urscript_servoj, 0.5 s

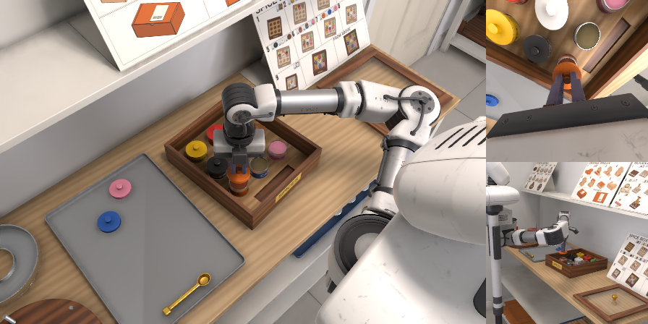R joints 76 99 -76 125 -74 95 -84, 609 -74 109, 0 1 -100, -71 -71 -1, 14. Torso joints 562. Base. Camera 206 351 967, 39 -42 -82, -73 -68 1
servoj([1.3243, 1.7357, -1.3337, 2.1890, -1.2907, 1.6560, -1.4600])
rq_move(221)
set_torso([0.562])
set_base([0.000, 0.000, 0.0000])

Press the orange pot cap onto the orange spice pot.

servoj([1.3252, 1.7108, -1.3814, 2.2054, -1.3384, 1.6309, -1.4561])
rq_move(254)
set_base([0.000, 0.000, -0.0001])
